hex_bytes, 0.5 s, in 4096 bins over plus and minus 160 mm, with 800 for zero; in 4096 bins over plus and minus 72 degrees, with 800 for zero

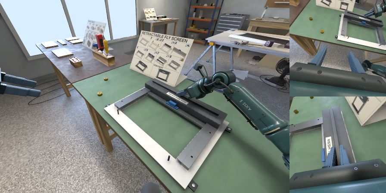R 180 370 506, -50 68 53, 73 0 68, 13. L -356 222 332, 56 64 53, 68 0 -73, 64. Base. Head 2 38. Camera 448, 0 61 79, 100 0 0

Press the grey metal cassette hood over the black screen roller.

7987FE862800800800FDB8008008008008008006AF800800800800800
